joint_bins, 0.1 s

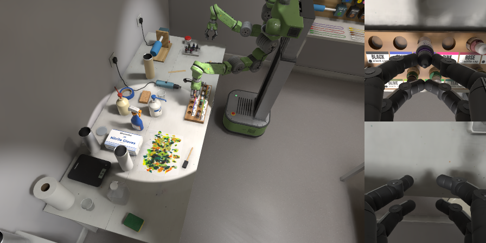R joints 2 -12 87 44 108 162 100, 509 -207 90, 2 1 -100, 99 10 3, 28, tips 19 -22 147, 18 22 147, -18 22 147, -18 -22 147. L joints 40 21 72 20 61 -147 111, 486 531 118, 2 -2 -100, 1 -100 2, 13, tips 19 13 147, 18 -15 146, -18 -6 143, -18 6 143. Torso joints 572. Base. Camera 312 1610 1328, 14 -56 -82, -97 -25 1

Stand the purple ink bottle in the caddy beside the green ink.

128 128 128 128 128 128 128 56 128 128 128 128 128 128 128 128 128 128 128 128 128 126 123 133 123 134 123 0 128 128 128 128 128 128 128 128 128 128 128 128 128 128 128 128
